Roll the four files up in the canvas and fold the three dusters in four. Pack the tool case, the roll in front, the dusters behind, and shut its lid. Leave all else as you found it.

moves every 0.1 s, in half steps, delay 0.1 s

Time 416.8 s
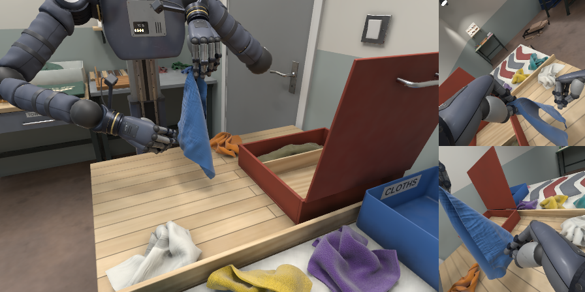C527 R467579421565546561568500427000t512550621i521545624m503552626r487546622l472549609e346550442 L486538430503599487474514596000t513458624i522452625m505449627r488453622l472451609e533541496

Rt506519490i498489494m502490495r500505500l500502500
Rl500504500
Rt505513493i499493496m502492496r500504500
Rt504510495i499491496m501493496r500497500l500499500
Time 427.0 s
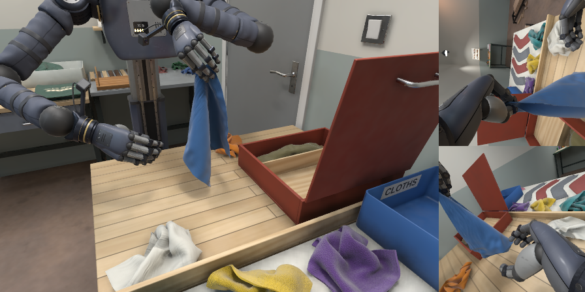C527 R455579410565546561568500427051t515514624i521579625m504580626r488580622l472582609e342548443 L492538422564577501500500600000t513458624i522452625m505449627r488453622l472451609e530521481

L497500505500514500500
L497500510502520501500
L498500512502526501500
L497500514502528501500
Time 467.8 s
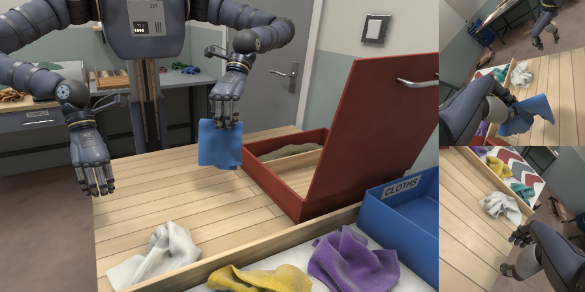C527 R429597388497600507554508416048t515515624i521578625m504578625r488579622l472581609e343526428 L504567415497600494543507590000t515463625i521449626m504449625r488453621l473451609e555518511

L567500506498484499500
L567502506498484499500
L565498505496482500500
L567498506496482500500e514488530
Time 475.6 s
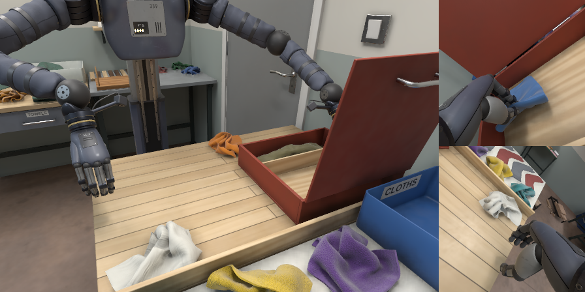C527 R429597388497600507554508416048t515515624i521578625m504578625r488579622l472581609e343526428 L604608442507599486458515589000t514463625i521449626m504448626r488453621l473451609e557530533

L491520518512500507500
L491520518512500507500
L493520517512500507500
L492520519513500505500
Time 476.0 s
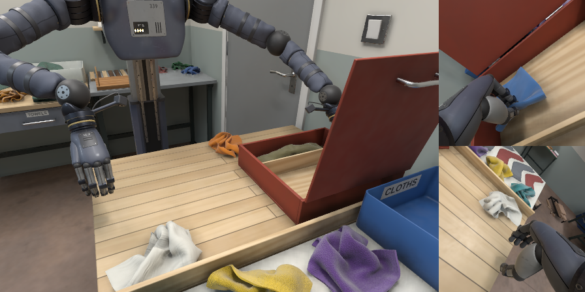C527 R429597388497600507554507416048t515515624i521578625m504578625r488579622l472581609e343526428 L602613446502600496457504590000t514463625i521449626m504448626r488453621l473451609e557531532

L493516514510500503500
L495510509505500503500
L497506505504500502500
hold
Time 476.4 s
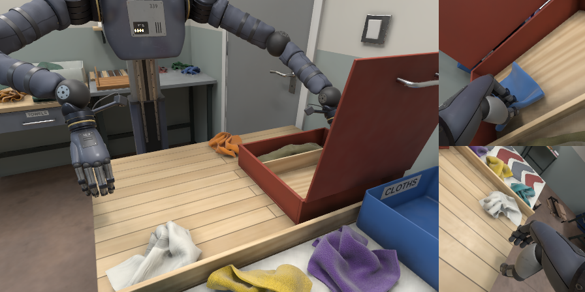C527 R429597388497600507554507416048t515515624i521578625m504578625r488579622l472581609e343526428 L601616449500600501457499590000t514463625i521449626m504448626r488453621l473451609e556531532

hold
L500500500
Lt506463481i498521490r500499500
Lt504474488i499511495m500503497r499493501l498494502
Lt502498498i500492500m500489500r499484501l498486502
Lt501516500i500479500m500480501r499474502l499477501
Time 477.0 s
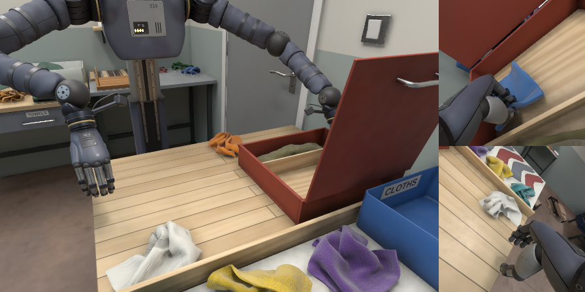C527 R429597388497600507554507416048t515515624i521578625m504578625r488579622l472581609e343526428 L601616449500600501457499590000t514463625i521449626m504447625r487450622l472448610e556531532

Lt501520500i499480500m500484499r500481500
Li499482499m500487500r501491499l501490499
Lt500508500i500493499m500495499r501496498l501493499
Lt500501500
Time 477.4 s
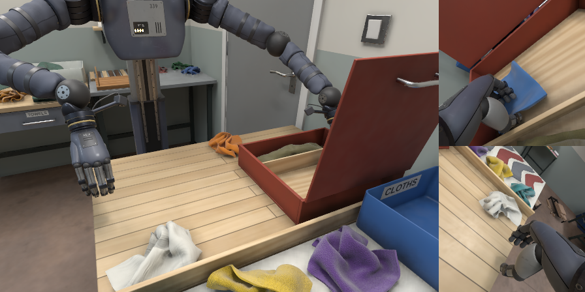C527 R429597388497600507554508416048t515515624i521578625m504578625r488579622l472581609e343526428 L601616449500600501457499590038t515480624i521426625m504427625r488429622l472428610e556531532

Lr500497500
hold
hold
L500498500
L500496500
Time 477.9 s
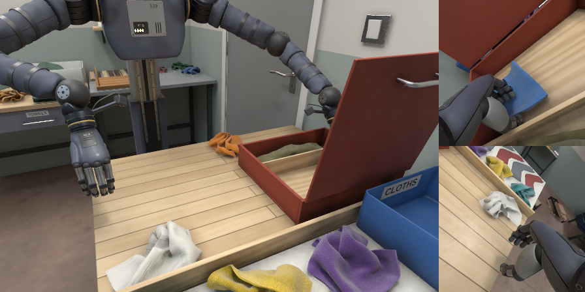C527 R429597388497600507554507416048t515515624i521578625m504578625r488579622l472581609e343526428 L601616449500600501457499590038t515480624i521426625m504427625r488426622l472424609e556531532

L500494500
L500494500
L500492500
L501492503
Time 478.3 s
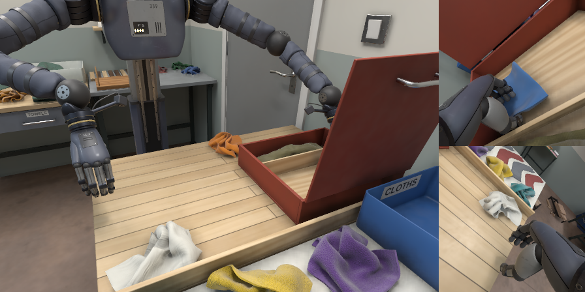C527 R429597388497600507554508416048t515515624i521578625m504578625r488579622l472581609e343526428 L601614449500600501457499590038t515480624i521426625m504427625r488426622l472424609e557531532

L501488503
L499486502e506486505
L497482501e508482506
L498478504
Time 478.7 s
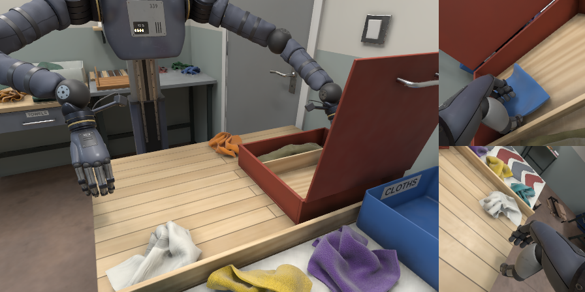C527 R429597388497600507554507416048t515515624i521578625m504578625r488579622l472581609e343526428 L601612449500600501457499590038t515480624i521426625m504427625r488426622l472424609e558528534

L498470504
L497464505
L495456504
L490448502499500502500
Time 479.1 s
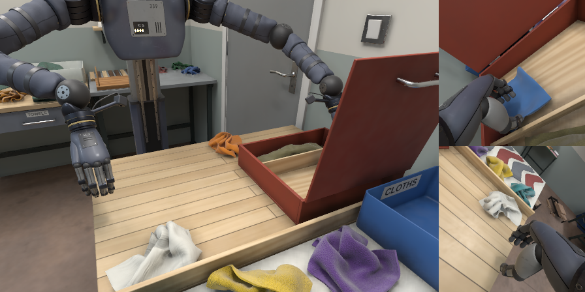C527 R429597388497600507554508416048t515515624i521578625m504578625r488579622l472581609e343526428 L600603450500600501457499590038t515480624i521426625m504427625r488426622l472424609e560524538

L481440501495500506500
L472436501491500513500
L456438502490500519500
L439444500490500524500
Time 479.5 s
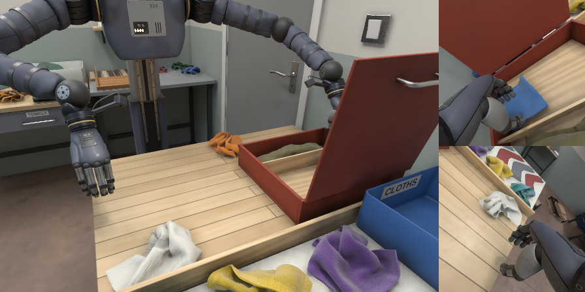C527 R429597388497600507554508416048t515515624i521578625m504578625r488579622l472581609e343526428 L592590450489599495457500590038t515480624i521426625m504427625r488426622l472424609e562518545

L428458498489500526500
L431470498489502526500
L456484497493502517500
hold
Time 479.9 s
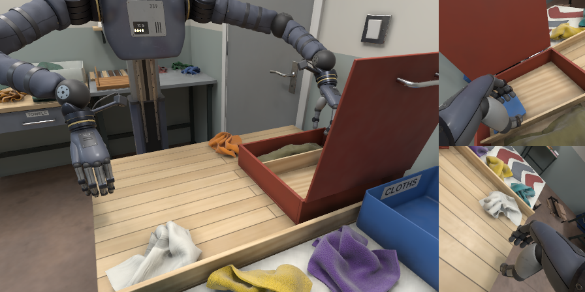C527 R429597388497600507554507416048t515515624i521578625m504578625r488579622l472581609e343526428 L580584449475596489458500591038t515480624i521426625m504427625r488426622l472424609e562516551

L498500499499500502500
hold
hold
R504504488496498498500r500498500l500498500 L492500503498500504500t500505500i500496500m500495500r500496500l500495500
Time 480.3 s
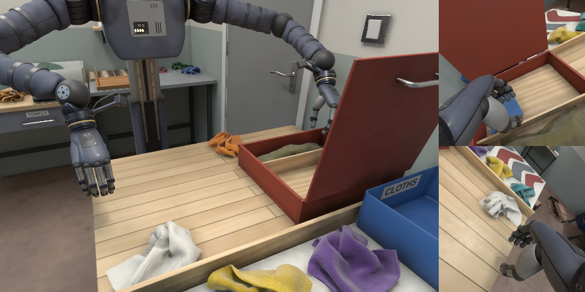C527 R429597388497600507554508416048t515515624i521578625m504578625r488579622l472581609e343526428 L580584449475596488458500591038t515480624i521426625m504427625r488426622l472424609e562516551

R509508475494496495500t500507500i500497500m500499500 L483498502496500507500t500507500i500494500m500493500r500493500l500493500
R516514461490492493500t500502500i500498500m500498500 L474498502494500511500
R520516449489490492500t500509499i500495500 L465498502494500515500
R523518444488488489500t500498500i501500500 L462498503492500519500
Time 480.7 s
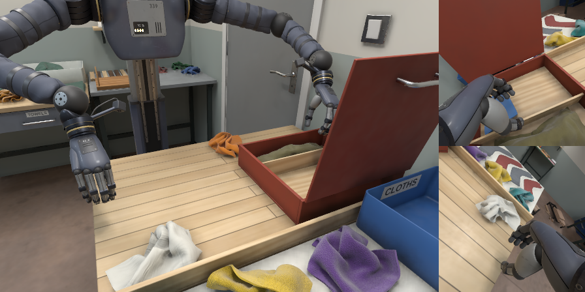C527 R433600378502600500559498419040t515521624i521575625m504577625r488577622l472579609e345528428 L573584449466593484458500591051t515486624i521420625m504420625r488419622l472417609e562516553

R523518444486488488500i500501500 L462496503491500518500
R523518444486490488500e527510492 L461496505492500516500
R523518444486490488500 L461496505493500517500e500496509
R523518444486490488500 L462498503492500519500e500496509
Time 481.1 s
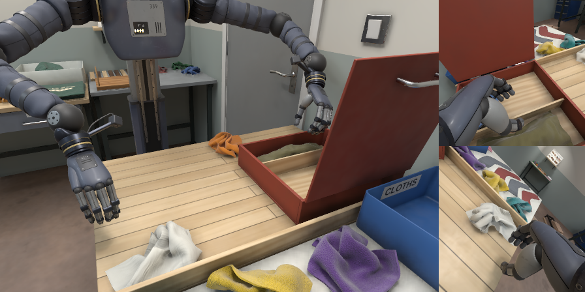C527 R438603368510599492564487424044t515517624i521576625m504577625r488577622l472579609e352530426 L565583450456588479458500591051t515486624i521420625m504420625r488419622l472417609e562515556

R523520444487490491500 L463498501492500519500
R523520444487490491500 L462498503493500517500
R523518444488490489500 L464496504492500516500
R517516455489490490500 L469498504493500514500
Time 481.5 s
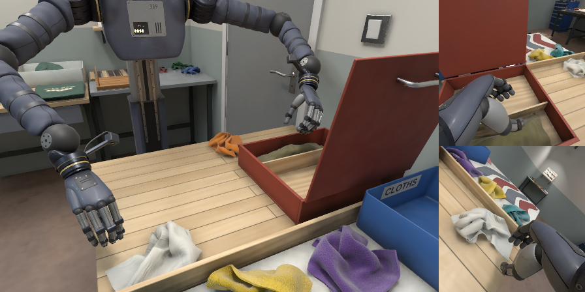C527 R444608355519597484568475431044t515517624i521576625m504576625r488577622l472579609e361531423 L557582450446580474457500590051t515486624i521420625m504420625r488419622l472417609e561516558

R514510465490492493500 L474500502494500511500
R514512469492494494500 L477498501496500512500
R513514466492496494500 L473498504495500513500
R511514458490496493500 L466502505493500517500
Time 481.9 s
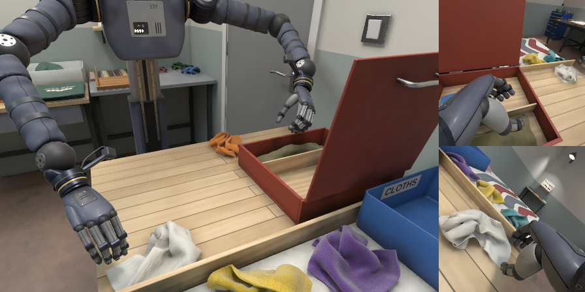C527 R447610347526594478570466437044t515517624i521576625m504576625r488577622l472579609e375525419 L550581450438573471457500590051t515486624i521420625m504420625r488419622l472417609e561517559

R511520467492494494500 L455504508489500521500
R508516480 L447506511488500527500
R502516492 L443508513487500529500
R499516497 L441508514486500531500e474556524
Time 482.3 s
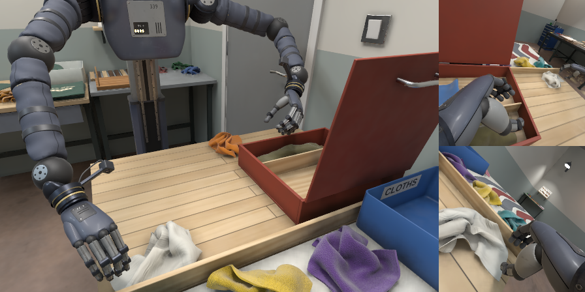C527 R449614342529593476571463440044t515517624i521576625m504576625r488577622l472579609e387528420 L539582452425556465457500590051t515486624i521420625m504420625r488419622l472417609e558522563

R499520497499500502500e517530516 L441510514486500531500e464570529
R502518496 L442512515486500531500e457574530
R499518497 L450510514488500527500e456570527
R501512498 L460508511491500522500e459558521
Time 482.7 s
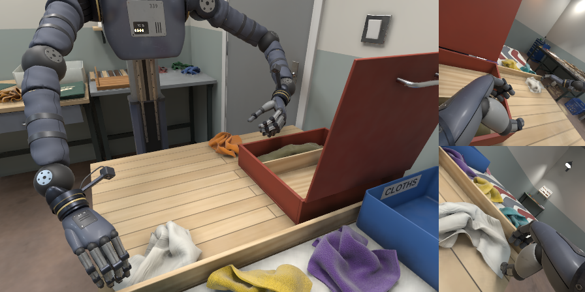C527 R449618342528593476571463440044t515517624i521576625m504576625r488577622l472579609e391534423 L527583455415536460457500590051t515486624i521420625m504420625r488419622l472417609e550537569

R500508500 L474506507493500514500e470540514
Le484520505
hold
L500500500
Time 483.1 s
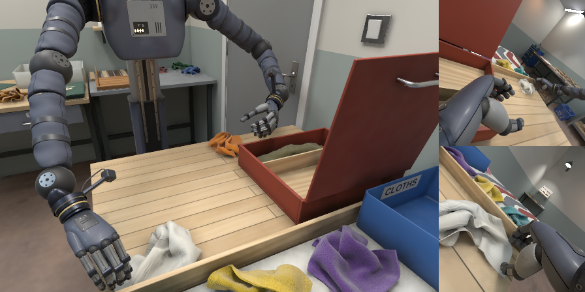C527 R449618342528593476571463440044t515517624i521576625m504576625r488577622l472579609e393536424 L524584455414531459457500590051t515486624i521420625m504420625r488419622l472417609e546543570

hold
hold
R500500500
hold
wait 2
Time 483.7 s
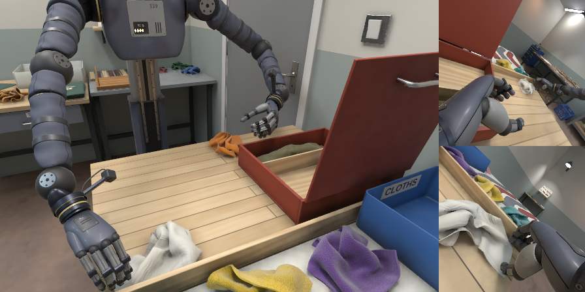C527 R449618342528593476571463440044t515517624i521576625m504576625r488577622l472579609e393536425 L524584455414531459457500590051t515486624i521420625m504420625r488419622l472417609e546543570

R500504500
R499508502
hold
R500506504500498500500
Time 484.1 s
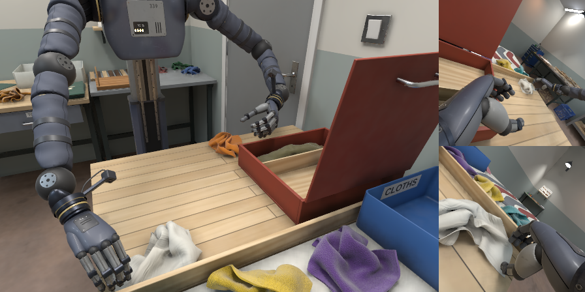C527 R449619342528593476571463440043t515518624i521576625m504576625r488577622l472579609e394537426 L524584456414531459457500590051t515486624i521420625m504420625r488419622l472417609e546543570

R497506510502494501500
R495506518504490502500
R495506522503488504500
R493506526503488504500t501496501
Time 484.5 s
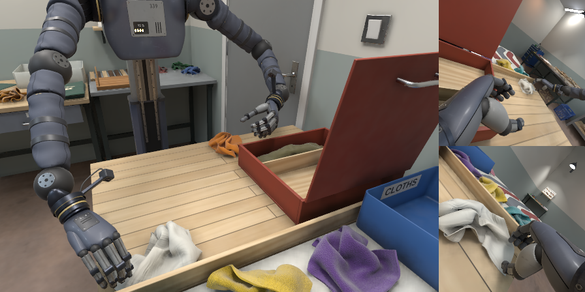C527 R449619345528594479576465445041t515521624i521576625m504576625r488577622l472579609e391535424 L524584455414531459457500590051t515486624i521420625m504420625r488419622l472417609e546543570

R491506529504486505500t501495501
R490506531504484505500t501494501
R491506534503484506500t501493501
R491506534503484506500
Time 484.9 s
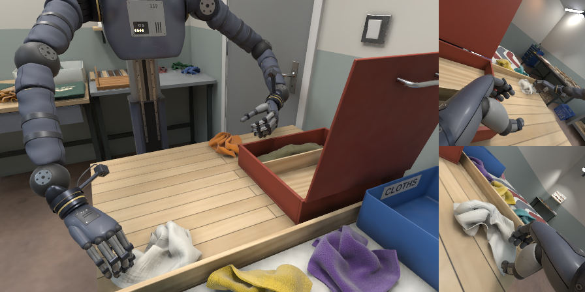C527 R447619352526595484583470453042t514520624i521576625m504576625r488577622l472579609e386529421 L524584456414531459457500590051t515486624i521420625m504420625r488419622l472417609e546543570

R492508537503482506500t501492500
R491508538503482506500t501492500
R491508538505482507500
R488508536505482507500t502493501
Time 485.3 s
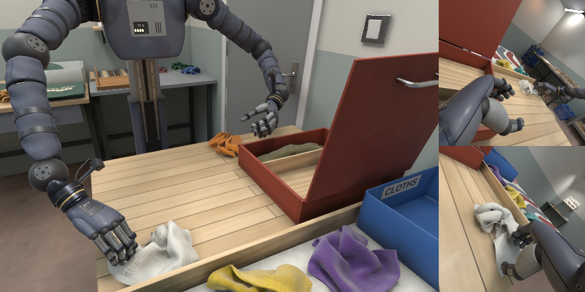C527 R445619359523597490589475463044t514517624i521576625m504576625r488577622l472579609e383524419 L524584456414531459457500590051t515486624i521420625m504420625r488419622l472417609e546543570

R489508537503482506500
R490508536503482504500
R490508536504484505500
R489508533503486506500
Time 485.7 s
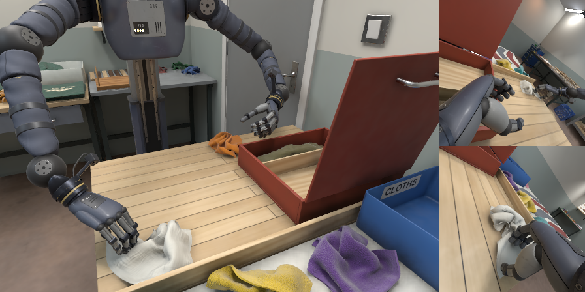C527 R443620365520598494594479472045t514516624i521576625m504576625r488577622l472579609e381521417 L524584456414531459457500590051t515486624i521420625m504420625r488419622l472417609e546543570

R491508529502486505500t503495500
R492508528502486505500t503496500
R493508526503488504500
R494506520502492501500t501502500i500498500r500494500l500494500
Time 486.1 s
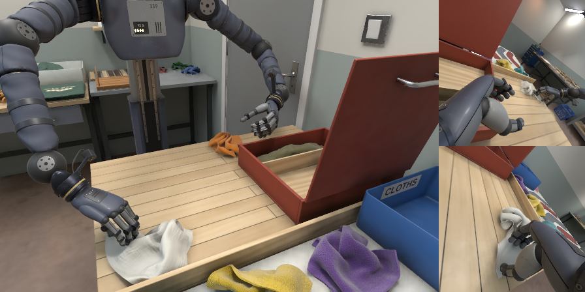C527 R442620371517599496597483482046t515515624i521576625m504576625r488577622l472579609e381518416 L524584456414531459457500590051t515486624i521420625m504420625r488419622l472417609e546543570

Rt501509500i500496500m500498500
Rt501515498i500493499m500497499
Ri500494499m500496499r500497500l500497500
Rt500507499m500496500r500496500l500496500
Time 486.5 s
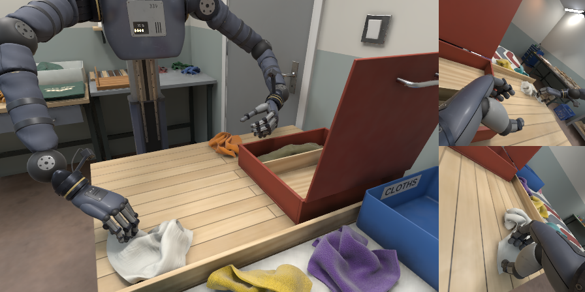C527 R441621372517599497597483483028t516529623i521570624m504573624r488571622l472573609e380518416 L524584455414531459457500590051t515486624i521420625m504420625r488419622l472417609e546543570

R500500500500500500500t499490502i500506501m500503501r500506500l500506500
Rt499488502
Rt499488502
Rt500491500
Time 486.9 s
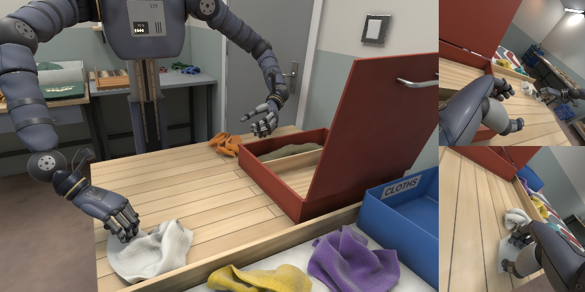C527 R442620372517599497597483483040t515521624i521576626m504576625r488577622l472579609e380517416 L524584456414531459457500590051t515486624i521420625m504420625r488419622l472417609e546543570

Rt500492500
Rt500493500
Rt500494500
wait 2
Rt500496501
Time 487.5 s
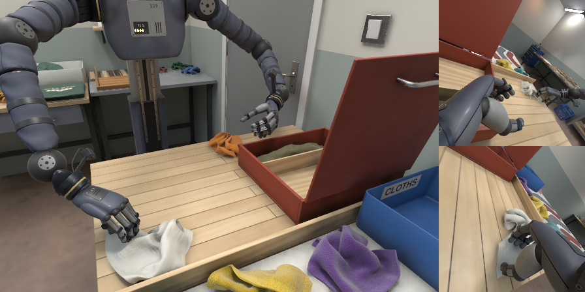C527 R442620372517599497597483483045t515516624i521576626m504577625r488577622l472579609e380517416 L524584456414531459457500590051t515486624i521420625m504420625r488419622l472417609e546543570

Rt500496501i500501500m500501500r500501500l500501500
R499504502502498501500
R498506504501494503500
R500506504502492505500
R504506502502496510500t501496500
R506508501502498513500
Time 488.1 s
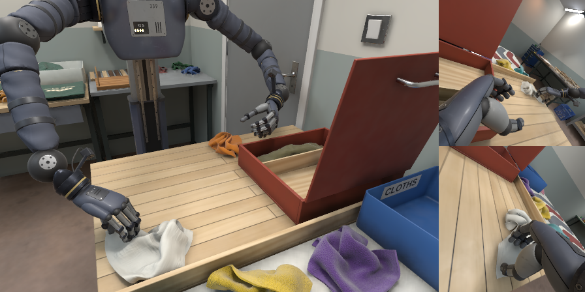C527 R442620373514599498598486486047t514515625i521577626m504577625r488578622l472580609e383517416 L524584456414531459457500590051t515486624i521420625m504420625r488419622l472417609e546543570

R506508501502500513500
R504508502502500513500t501498500
R500506500501500512500t501500500
R500506500501500507500t501501500i500499500r500497500l500497500
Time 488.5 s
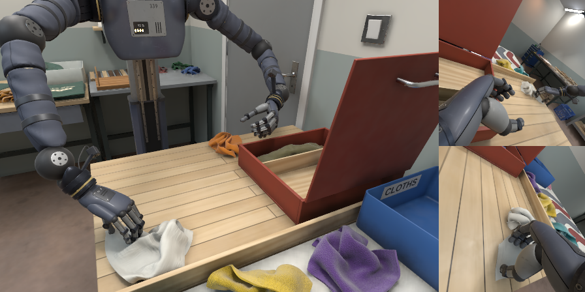C527 R443621372503600499599497486049t515513624i521577626m504577625r488578622l472580609e386516416 L524584455414531459457500590051t515486624i521420625m504420625r488419622l472417609e546543570

Rt501507500i500496500m500498500r500493500l500494500
Rt501511499i500494499m500497499
Rt501513499i500493499l500496500
Rt500507499m500497500r500497500l500496500
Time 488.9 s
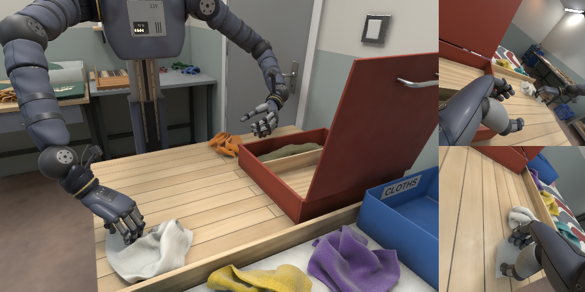C527 R443621372502600500599498486036t516522624i521572625m504575625r488571622l472574609e386516416 L524584456414531459457500590051t515486624i521420625m504420625r488419622l472417609e546543570

Rt500502500i500498500m500497500r500497500l500496500
Rt500498500i500499500r500496500l500496500
Rm500498500r500496500l500497500
Rl500497500
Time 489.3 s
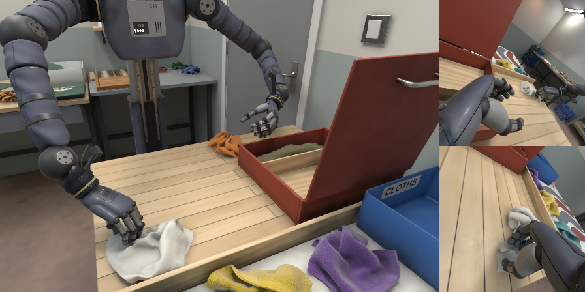C527 R443621372502600500599498486032t516524623i521570625m504572625r488567622l472570609e386516416 L524584456414531459457500590051t515486624i521420625m504420625r488419622l472417609e546543570

R498506499t500498501
R497508501
R497508501t499498501
R497510501
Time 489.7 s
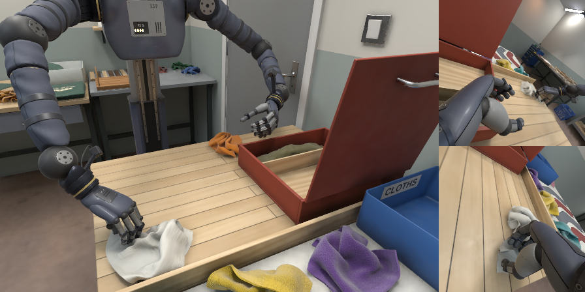C527 R443621372502600500599498486032t516524624i521570625m504571625r488566622l472568609e387516416 L524584456414531459457500590051t515486624i521420625m504420625r488419622l472417609e546543570

Rr500499500
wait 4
Rt500501500i500498500m500498500
R500510500t500513497i500492499m500495499
Rt502526492i500485497m500492498
R502510501t503533487i499482494m500490497r500499500l500498500
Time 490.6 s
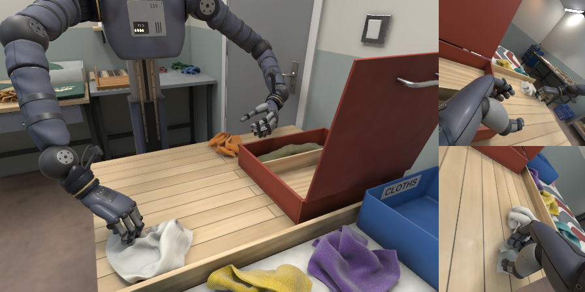C527 R443621372502600500599498486023t516529623i521566624m504568624r488565622l472568609e387517417 L524584456414531459457500590051t515486624i521420625m504420625r488419622l472417609e546543570

R500508500t503525489i499484495m500491498r500497500l500496500
R500506500t502515494i500488497m500493499r500495500l501495500
R503506499l501496500
Rt502517493i500486496m500495500r500496500l500496500
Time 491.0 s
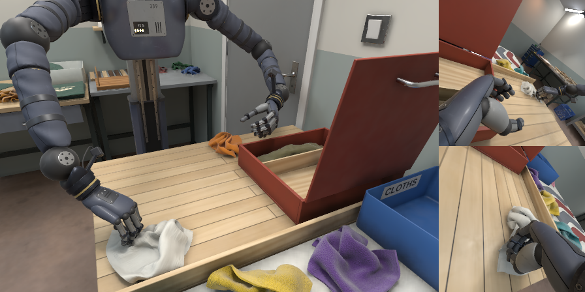C527 R444622372502600499599498486000t517545619i521558623m504558622r488561622l473563610e387517417 L524584456414531459457500590051t515486624i521420625m504420625r488419622l472417609e546543570

R504510502t502518491i499485495m500495499r500496500l500495500
R504510502t502519491i498484495m500494499r500496500l500495500
R504510502t503520490i498484494m500494498r500496500l500496500
R504510502t504521490r500496500l500497500
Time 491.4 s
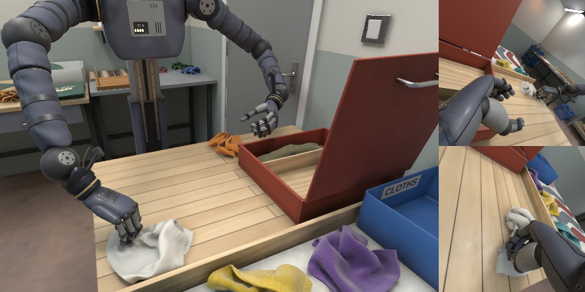C527 R444622372503600500599497486000t515545620i521555624m504555623r488557622l472558610e388517417 L524584456414531459457500590051t515486624i521420625m504420625r488419622l472417609e546543570

Rt505522489i499484493m500494498l500497500
Rr500497500
Rt505523488i500483493m501494498
R500508500l500499500
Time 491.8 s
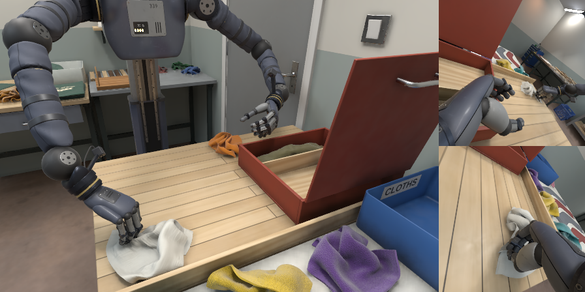C527 R445622372502600499599497486000t514545620i521554624m504554623r488552622l472555610e388517417 L524584456414531459457500590051t515486624i521420625m504420625r488419622l472417609e546543570

Ri500482493m501494498r500499500l500499500
Rt505523488m500493497r500498500l500498500
hold
Rt504523488m500492497l500498500
